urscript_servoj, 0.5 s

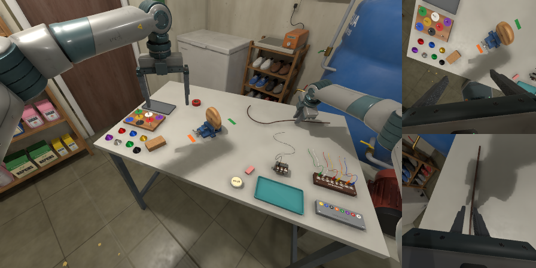R joints 79 50 -91 52 76 -57 107, 797 -624 36, 38 -19 -90, -91 13 -41, 22. L joints 102 15 -88 75 -81 98 -119, 680 43 272, 0 0 -100, 0 -100 0, 128. Torso joints 701. Camera 140 -13 611, 72 -9 -69, -12 -99 0
servoj([1.3860, 0.8810, -1.5881, 0.9105, 1.3258, -0.9908, 1.8656]) # right
rq_move(211) # right
servoj([1.7745, 0.2630, -1.5349, 1.3086, -1.4052, 1.7057, -2.0813]) # left
rq_move(0) # left
set_torso([0.701])

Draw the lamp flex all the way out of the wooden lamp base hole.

servoj([1.5365, 0.9819, -1.5796, 1.1273, 1.2939, -1.1694, 1.9482]) # right
rq_move(41) # right
servoj([1.7746, 0.2626, -1.5348, 1.3074, -1.4051, 1.7061, -2.0822]) # left
